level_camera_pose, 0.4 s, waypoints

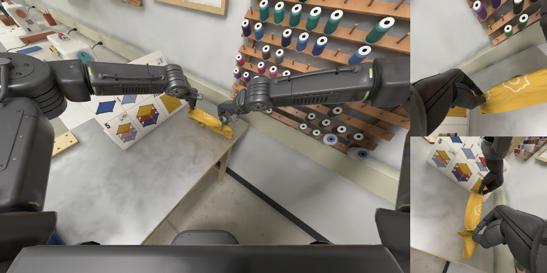R 73 407 385, 0 100 0, -61 0 79, 0, tips 12 34 103, 14 45 104, 6 38 53, -8 36 47, -18 35 43. L -51 407 474, 0 100 0, -29 0 -96, 0, tips 12 -34 105, 14 -45 106, 5 -38 53, -8 -36 47, -18 -35 43. Base. Head 0 52. Camera 562, 0 79 61, 100 0 0
R518602346500600500439500579000t500500500i500500500m500500500r500500500l500500500 L487602369500600500471500404000t500500500i500500500m500500500r500500500l500500500 B500500500 E500500

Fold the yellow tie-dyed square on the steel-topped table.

R515595349500600500432500574000t502506498i501494498r500499500l500499501 L482595367500600500480500402000t501488496i502513495
